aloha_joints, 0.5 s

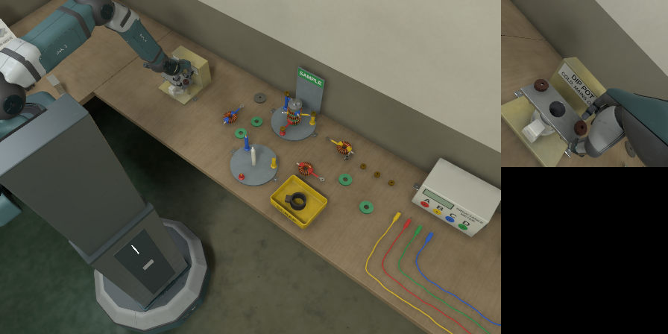R joints 79 80 81 -18 0, 195 -590 91, 0 0 -100, 20 -98 0, 26, tips 15 18 124, 15 75 125, 6 44 74. Torso joints 937. Base. Camera -831 28 1279, 39 -35 -85, -73 -68 -5
[1.370, 1.395, 1.416, -0.316, -0.003, 0.28, 0.015, 0.018, 0.124, 0.015, 0.075, 0.125, 0.006, 0.044, 0.074, 0.937, 0.000, 0.000, 0.000]

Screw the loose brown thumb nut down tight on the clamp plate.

[1.395, 1.353, 1.563, -0.420, -0.006, 0.28, 0.015, 0.018, 0.124, 0.015, 0.076, 0.125, 0.007, 0.044, 0.074, 0.937, 0.000, 0.000, 0.000]
